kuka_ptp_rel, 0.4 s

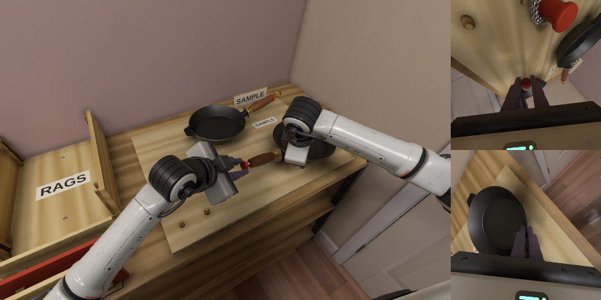R joints 45 47 -52 102 -144 100 168, 507 -359 39, 24 -36 -90, -73 55 -41, 5. L joints 32 2 -51 98 -155 64 153, 494 -161 85, 45 -63 -63, 89 23 39, 24. Torso joints 370. Head -16 46. Camera 147 -22 540, 67 -19 -72, -27 -96 0

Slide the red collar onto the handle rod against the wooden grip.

R: GRIP(0.0)
L: PTP_REL {A1 0.48, A2 -1.60, A3 -0.34, A4 -2.88, A5 -0.50, A6 -1.31, A7 -0.35}
L: GRIP(1.0)
